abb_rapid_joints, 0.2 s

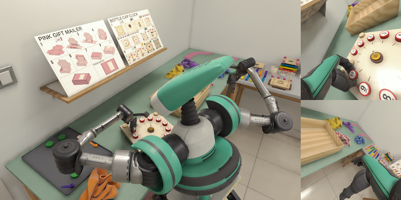R joints 125 138 -67 126 -101 95 -151, 223 -587 207, 1 2 -100, 65 -76 -1, 96, tips 15 -12 123, 21 106 124, 4 106 125, -13 107 122, -28 104 102. L joints 106 44 -92 123 67 -58 40, 471 -2 50, -1 -1 -100, -70 72 0, 23, tips 14 -26 124, 24 -65 125, 6 -63 125, -10 -43 56, -22 -42 51. Torso joints 133. Base. Camera -239 528 824, 61 -57 -55, -68 -73 1
T_ROB_R: MoveAbsJ [125.3,138.5,-67.4,125.5,-101.0,95.4,-150.7], vmax, fine, tool0;
T_ROB_R: g_MoveTo 96.0;
T_ROB_R: Set_thumb [15.0,-12.0,123.1];
T_ROB_R: Set_index [21.1,105.7,124.2];
T_ROB_R: Set_middle [4.0,106.3,125.3];
T_ROB_R: Set_ring [-12.5,106.7,121.6];
T_ROB_R: Set_little [-28.1,104.4,102.2];
T_ROB_L: MoveAbsJ [106.4,43.6,-92.2,123.0,66.6,-57.9,40.5], vmax, fine, tool0;
T_ROB_L: g_MoveTo 22.9;
T_ROB_L: Set_thumb [14.4,-26.4,124.1];
T_ROB_L: Set_index [24.0,-65.2,125.3];
T_ROB_L: Set_middle [5.6,-63.3,125.0];
T_ROB_L: Set_ring [-10.5,-43.2,55.7];
T_ROB_L: Set_little [-22.0,-41.9,50.9];
Set_torso [133.1];
Set_base [0.0,0.0,0.0];

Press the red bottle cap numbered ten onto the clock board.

T_ROB_R: MoveAbsJ [125.2,138.4,-67.5,125.5,-101.0,95.3,-150.6], vmax, fine, tool0;
T_ROB_R: Set_thumb [14.9,-12.0,123.1];
T_ROB_L: MoveAbsJ [105.8,43.6,-92.6,122.8,65.8,-57.5,40.6], vmax, fine, tool0;
T_ROB_L: g_MoveTo 7.5;
T_ROB_L: Set_thumb [16.6,-43.2,119.7];
T_ROB_L: Set_index [22.5,-55.7,122.4];
T_ROB_L: Set_middle [5.6,-57.3,122.8];
T_ROB_L: Set_ring [-10.7,-43.5,55.4];
T_ROB_L: Set_little [-21.3,-41.1,51.2];
